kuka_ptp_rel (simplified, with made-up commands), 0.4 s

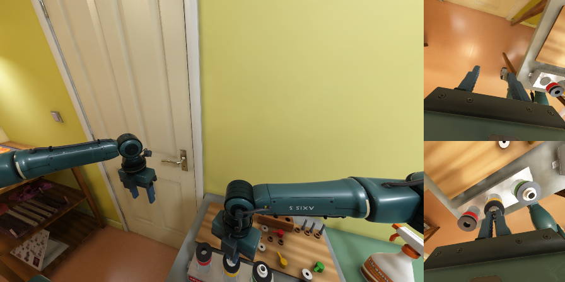R joints 94 8 -103 105 -89 76 -68, 343 43 142, -2 1 -100, -27 -96 -1, 9. L joints 107 77 -110 110 92 -85 33, 401 380 191, 0 0 -100, 0 -100 0, 62. Torso joints 330. Base. Camera 117 28 588, 86 28 -42, 31 -95 0

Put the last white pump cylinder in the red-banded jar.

R: GRIP(25.7)
L: PTP_REL {A1 0.02, A2 -0.14, A3 0.05, A4 0.02, A5 0.06, A6 -0.05, A7 0.16}
